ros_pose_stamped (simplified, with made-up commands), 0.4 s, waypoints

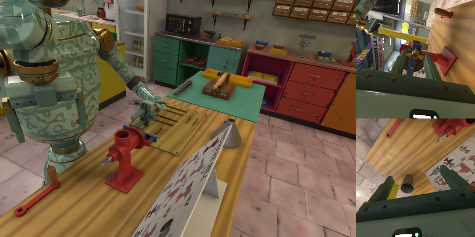R 410 -287 340, 0 0 -100, 50 87 0, 110. L 369 70 152, 1 -100 1, -1 -1 -100, 41. Base. Camera 799 -523 622, -32 80 -51, 90 43 10
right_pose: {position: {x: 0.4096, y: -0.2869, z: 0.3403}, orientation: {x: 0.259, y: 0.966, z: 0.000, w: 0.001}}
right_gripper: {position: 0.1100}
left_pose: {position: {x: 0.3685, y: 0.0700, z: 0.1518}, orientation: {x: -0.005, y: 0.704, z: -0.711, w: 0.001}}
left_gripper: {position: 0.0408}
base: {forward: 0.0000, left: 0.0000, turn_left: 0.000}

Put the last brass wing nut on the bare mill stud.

right_pose: {position: {x: 0.4094, y: -0.2868, z: 0.3404}, orientation: {x: 0.256, y: 0.967, z: -0.003, w: 0.004}}
left_pose: {position: {x: 0.3675, y: 0.0634, z: 0.1528}, orientation: {x: -0.001, y: 0.706, z: -0.708, w: 0.010}}
left_gripper: {position: 0.0308}
base: {forward: 0.0002, left: -0.0001, turn_left: 0.000}
